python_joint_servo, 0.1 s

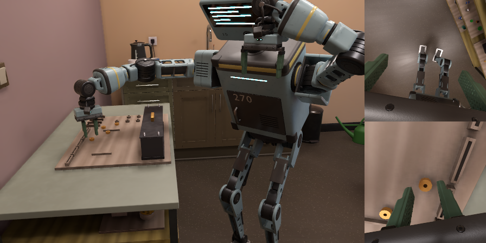R joints -57 135 69 40 106 -82 -76, 623 -532 48, 0 0 -100, 93 -36 0, 37. L joints 146 36 -73 103 122 -115 78, 401 161 353, 0 0 -100, 0 -100 0, 110. Torso joints 388. Base. Camera 1320 579 546, -72 -60 -34, -63 78 -3
right.servo_j([-0.986, 2.359, 1.205, 0.698, 1.843, -1.426, -1.318])
right.gripper.move(0.037)
left.servo_j([2.540, 0.621, -1.271, 1.795, 2.125, -2.004, 1.360])
left.gripper.move(0.110)
torso.move(0.388)
base.move(0.000, 0.000, 0.000)

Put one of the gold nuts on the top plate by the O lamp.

right.servo_j([-1.009, 2.361, 1.210, 0.692, 1.844, -1.408, -1.443])
